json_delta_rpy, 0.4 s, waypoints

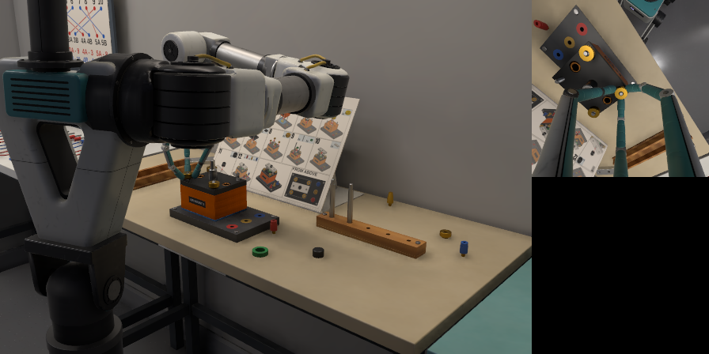R 496 73 112, 0 0 -100, -1 100 0, 20, tips 0 -16 199, 16 9 200, -13 9 199. Base. Camera -668 -609 532, 88 36 -31, 38 -92 -1

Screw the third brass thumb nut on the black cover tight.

{"arm": {"position": {"x": -0.8, "y": -0.1, "z": 4.2}, "rotation": {"roll": -0.1, "pitch": -0.1, "yaw": 42.9}, "grip": 0.16, "thumb": {"thumb_x": 0.0, "thumb_y": -4.3, "thumb_z": 0.0}, "index": {"index_x": 3.7, "index_y": 2.3, "index_z": 0.1}, "middle": {"middle_x": -3.9, "middle_y": 2.2, "middle_z": 0.2}}, "base": {"forward": 0.0, "left": -0.1, "turn_left": 0.0}}
